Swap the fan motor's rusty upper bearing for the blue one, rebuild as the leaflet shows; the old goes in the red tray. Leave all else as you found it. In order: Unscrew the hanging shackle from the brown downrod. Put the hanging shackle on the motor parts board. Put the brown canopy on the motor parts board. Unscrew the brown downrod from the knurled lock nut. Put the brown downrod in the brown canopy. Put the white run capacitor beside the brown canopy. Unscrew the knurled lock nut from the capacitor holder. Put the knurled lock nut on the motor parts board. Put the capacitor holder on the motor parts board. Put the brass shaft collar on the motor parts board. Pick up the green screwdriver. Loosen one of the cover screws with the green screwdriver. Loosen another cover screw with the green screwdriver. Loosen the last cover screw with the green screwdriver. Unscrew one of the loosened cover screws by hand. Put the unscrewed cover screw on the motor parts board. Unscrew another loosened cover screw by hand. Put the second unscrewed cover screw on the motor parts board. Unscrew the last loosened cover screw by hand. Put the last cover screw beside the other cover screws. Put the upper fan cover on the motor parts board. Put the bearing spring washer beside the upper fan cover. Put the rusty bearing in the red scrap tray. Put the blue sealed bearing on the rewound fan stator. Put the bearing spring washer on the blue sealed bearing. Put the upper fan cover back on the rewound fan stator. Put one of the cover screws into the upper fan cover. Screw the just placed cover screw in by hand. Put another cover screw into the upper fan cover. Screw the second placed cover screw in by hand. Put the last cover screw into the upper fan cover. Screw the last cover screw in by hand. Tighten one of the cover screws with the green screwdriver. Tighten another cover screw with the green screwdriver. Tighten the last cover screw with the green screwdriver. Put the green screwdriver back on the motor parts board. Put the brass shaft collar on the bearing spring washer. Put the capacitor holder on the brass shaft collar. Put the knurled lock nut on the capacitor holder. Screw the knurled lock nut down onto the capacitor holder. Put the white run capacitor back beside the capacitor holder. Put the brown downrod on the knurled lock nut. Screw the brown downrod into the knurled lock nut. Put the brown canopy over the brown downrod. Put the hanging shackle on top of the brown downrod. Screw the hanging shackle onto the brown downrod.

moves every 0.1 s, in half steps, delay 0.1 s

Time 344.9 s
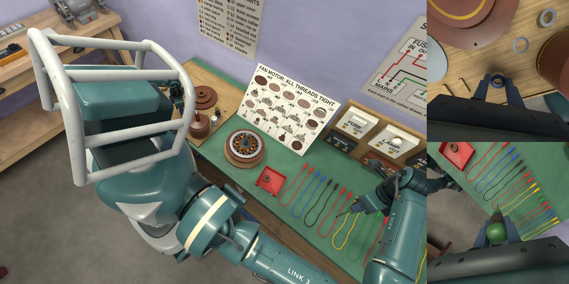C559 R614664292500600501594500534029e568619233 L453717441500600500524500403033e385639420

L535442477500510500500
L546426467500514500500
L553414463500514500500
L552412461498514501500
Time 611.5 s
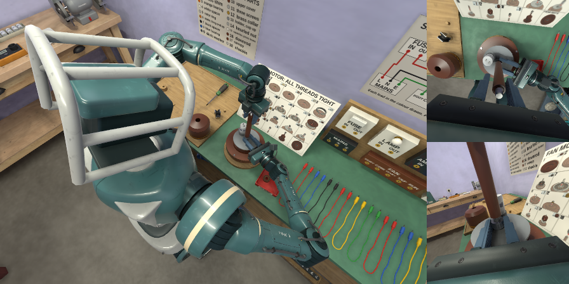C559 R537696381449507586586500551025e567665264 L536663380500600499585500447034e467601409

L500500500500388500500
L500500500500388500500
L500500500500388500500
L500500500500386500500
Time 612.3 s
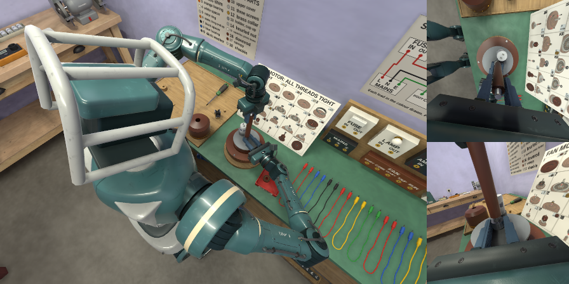C559 R537696381449507586586500551025e567665264 L536663380501600500594499534022e467597407

L500500500500612500500
L499502498501614502500
L499502498501614502500
L497502499499612503500
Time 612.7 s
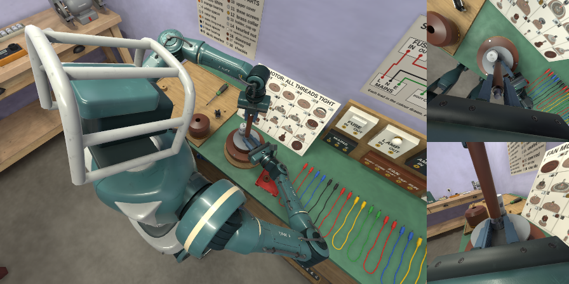C559 R537696381449507586586499551025e567665264 L537663380501600500588499453022e467600408

L498502501499614503500
L497502499499612503500
L496502500501612502500
L496502500501614502500
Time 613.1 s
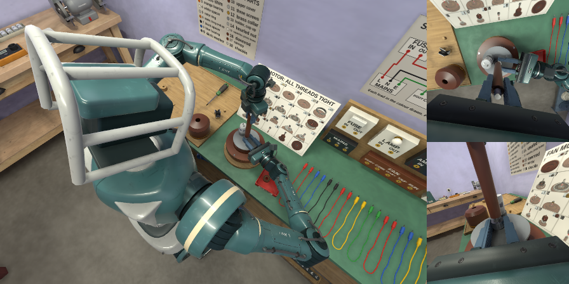C559 R537696381449507586586499551025e567664264 L537663380501600500524500403022e467604410

L496502502501612502500
L498502501501612502500
L498502501501612502500
L498502501501614502500e503508501
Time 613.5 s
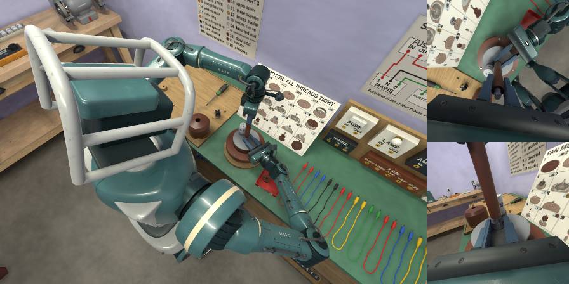C559 R537696381449507586586500551025e567664264 L537663380501600500445500417022e467607411

L496500502501614502500
L497500504501612502500
L497500504501612502500
L499500503501612502500
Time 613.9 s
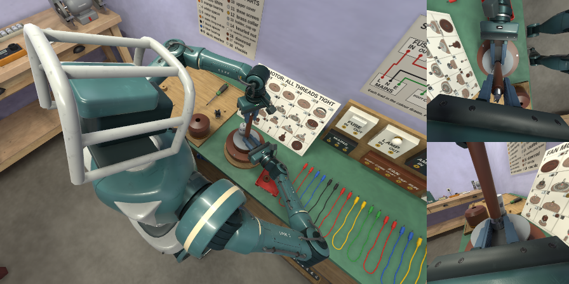C559 R537696381449507586586500551025e567664264 L536663380501600499401500486022e467610411

L499500503503612501500
L498500501503612501500
L498500501503612501500
L499500503501612502500
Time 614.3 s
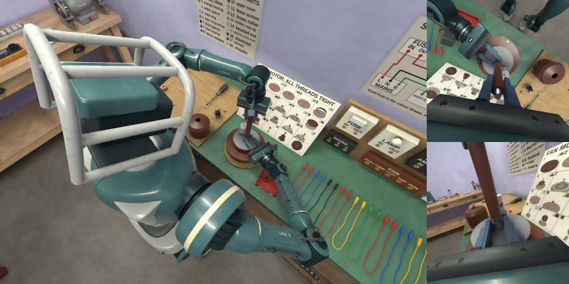C559 R537696381449507586586500551025e567664264 L536663380500600499423501563022e468612411

L499500503501614502500
L498500501502612499500
L500500500502598499514
L501500502501518502512
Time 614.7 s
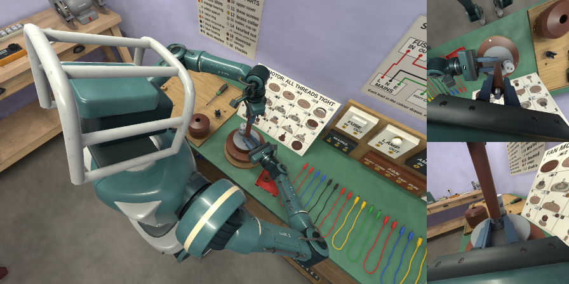C559 R537696381449507586586500551025e567664264 L536663380501600500491500600027e468614412

L502500499501438502500e503490496
L499500498500396500500
L499500498500388500500
L500502500500388500500
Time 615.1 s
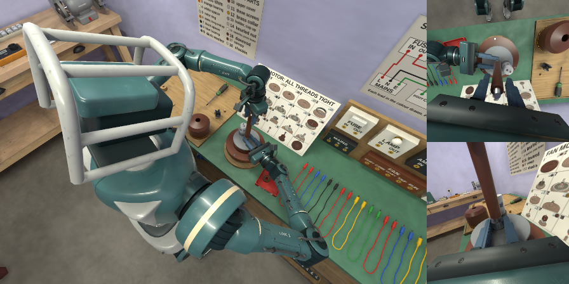C559 R537696381449507586586500551025e567664264 L536663380500600500427500569034e468612411

L500500500500386500500
L500500500500388500500e499488498
L501500502500388500500
L500500500500386500500
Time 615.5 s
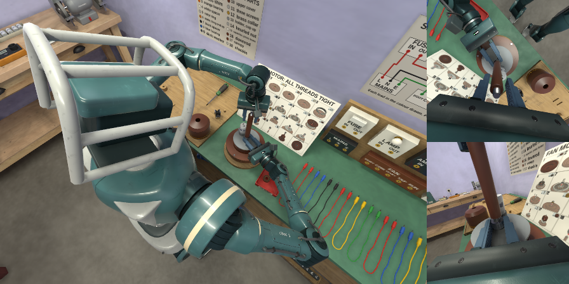C559 R537696381449507586586500551025e567664264 L536664380500600500400500503034e468610411

L499500498500386500500
L500500500500388500500
L500500500500388500500e498484496
L500500500500386500500
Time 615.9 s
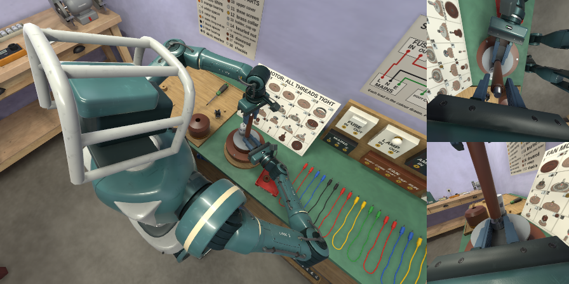C559 R537696381449507586586500551025e567664264 L536664380500600500431500428034e468608410

L500498500500388500500
L500498500500388500500
L500500500500388500500
L500502500500388500500
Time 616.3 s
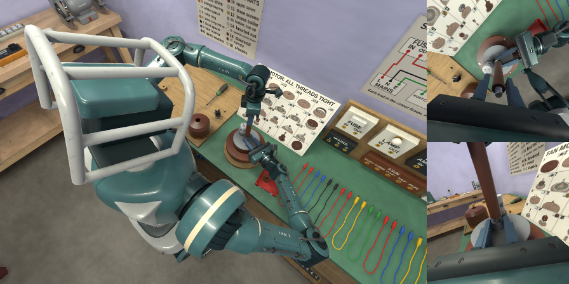C559 R537696381449507586586500551025e567665264 L536664380500600499518499402034e467605410

L500500500500386500500
L500500500500388500500
L500500500500388500500
L500500500500388500500e500476491
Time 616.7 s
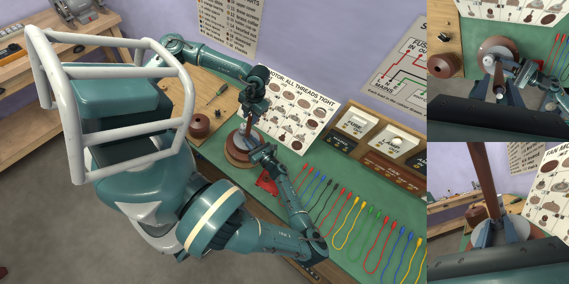C559 R537696381449507586586500551025e567665264 L536664380500600499579499439034e467602409

L500500500501388502500
L500498500500388500500
L500500500500388500500
L500500500500386500500
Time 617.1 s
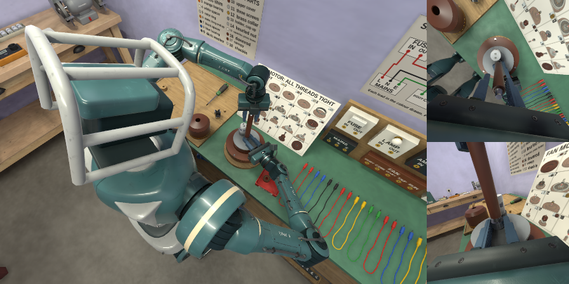C559 R537696381449507586586500551025e567665264 L536664380500600500596500527034e467597407

L500500500500394500500
L500498500500434500500
L500500500500476500500
hold
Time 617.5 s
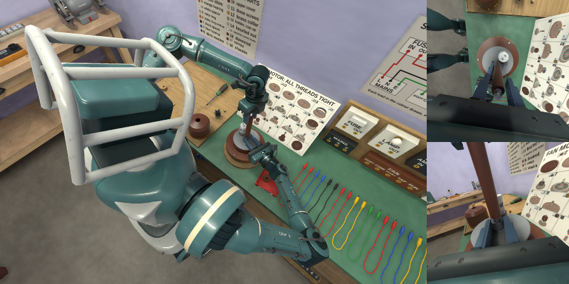C559 R537696381449507586586500551025e567665264 L536663380500600500578500563034e467595406

hold
R500500500500500500514 L500500500500548500478
R500500500500500500509 L500500500500594500500
L498500501500612500500
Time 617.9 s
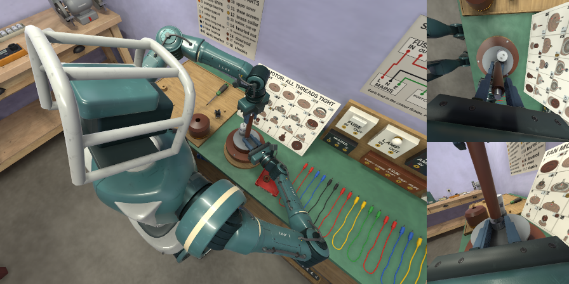C559 R537696381449507586586500551039e567665264 L536663380500600500597500524022e467597407

L500500500500612500500
L499500498501612502500
L499500498501612502500
L498500501500614500500
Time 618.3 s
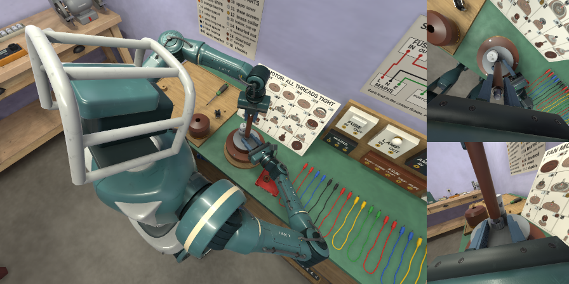C559 R537696381449507586586500551034e567665264 L537663380501600500583499444022e467601409

L498500501499614503500
L498500501501612502500
L497500499501612502500
L498500501501614502500
